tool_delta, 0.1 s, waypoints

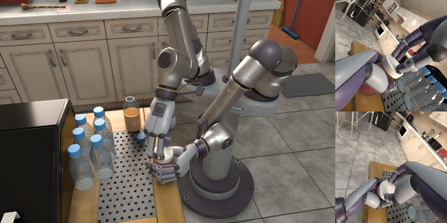R -18 552 522, 1 100 1, -41 1 -91, 37, tips 16 29 137, 25 81 137, 6 85 137, -11 27 71. L -60 611 524, -99 11 12, 11 -4 99, 17, tips 16 -32 135, 24 -67 136, 6 -63 134, -14 -71 132. Camera 1491, -1 62 78, 100 1 0

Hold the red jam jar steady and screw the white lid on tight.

R500500512499500570486t504536486i499485497m500484495r500500500 L496501501500500500486t502479494i500513496m500506496r499503499
